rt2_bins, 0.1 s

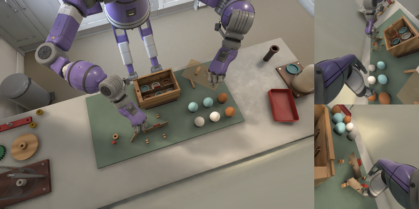R 649 -136 71, 27 -18 -95, 77 64 9, 11, tips 15 29 124, 16 66 125, 6 44 74, -10 40 66. L 594 232 178, 26 15 -95, -50 86 0, 30, tips 15 -16 124, 15 -78 125, 6 -44 74, -10 -40 66. Base. Camera 888 -88 825, -38 8 -92, 30 95 -4

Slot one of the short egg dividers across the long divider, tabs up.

0 128 128 128 128 128 128 224 128 128 128 128 128 128 128 128 128 128 128 128 128 128 128 128 128 128 176 128 128 128 128 128 128 128 128 128 128 128 128 128 128 128
